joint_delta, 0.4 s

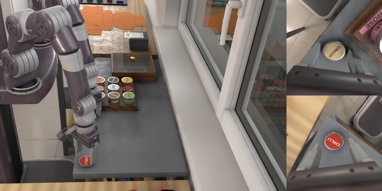R joints 42 20 39 103 1 18 -88, 301 -405 43, 0 1 -100, -70 71 1, 70. L joints -53 37 30 88 0 24 -7, 303 -133 15, 0 0 -100, 86 50 0, 70. Torso joints 691. Base. Camera 376 -1296 893, 11 83 -55, 99 -9 6

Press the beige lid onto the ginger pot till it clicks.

L500501500500501501499474 B500500500
